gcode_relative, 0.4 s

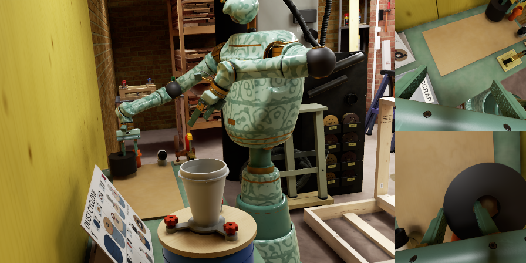R 533 -307 913, 3 17 -98, 98 -18 0, 45. L 393 207 1153, 38 -47 -80, -79 -62 -1, 110. Base. Camera 938 1413 1436, -39 -89 -24, -91 42 -6

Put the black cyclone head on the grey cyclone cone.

T1 G91 G1 X9.4 Y56.2 Z64.1 A0.1 B0.1 C-14.7 S30.7
